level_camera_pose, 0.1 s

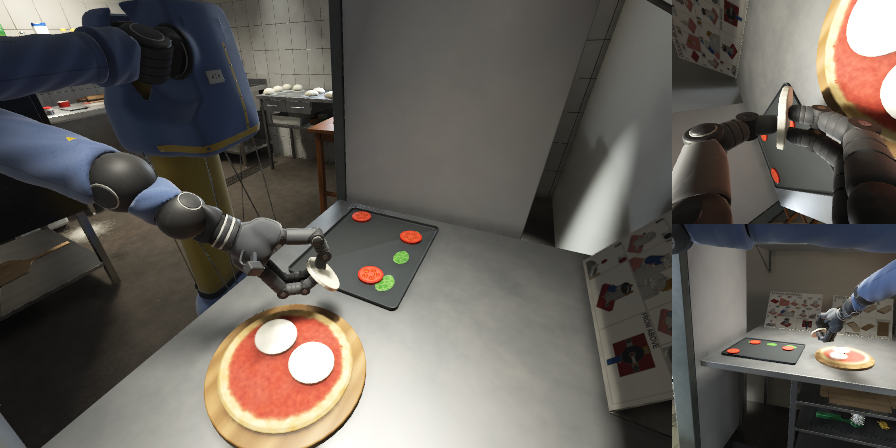R -46 386 462, 79 60 15, -59 80 -11, 8, tips 0 -17 158, 15 13 160, -15 14 160. Base. Camera 516, -2 52 86, 100 4 0
R489597365579560515441580489008t500500500i500500500m500500500 B500500500

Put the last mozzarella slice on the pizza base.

R482598354578562505438578496005t500501499i500499500m500498499
